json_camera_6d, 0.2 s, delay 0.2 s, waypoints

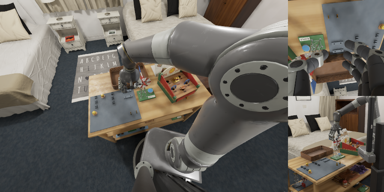R -96 -63 657, -12 45 89, -98 6 -17, 38, tips 0 -32 176, 30 29 178, 0 29 178, -30 29 178. Camera 837, 0 -53 -85
{"arm": {"position": [-0.096, -0.063, 0.657], "rotation": [0.131, 0.892, -0.432, -0.984, 0.065, -0.165], "gripper": 0.038, "thumb": [0.000, -0.032, 0.176], "index": [0.030, 0.029, 0.178], "middle": [0.000, 0.029, 0.178], "ring": [-0.030, 0.029, 0.178]}}

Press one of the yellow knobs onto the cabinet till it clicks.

{"arm": {"position": [-0.195, -0.013, 0.699], "rotation": [0.057, 0.885, -0.463, -0.993, 0.001, -0.121], "gripper": 0.038, "thumb": [0.000, -0.032, 0.176], "index": [0.030, 0.029, 0.178], "middle": [0.000, 0.029, 0.178], "ring": [-0.030, 0.029, 0.178]}}
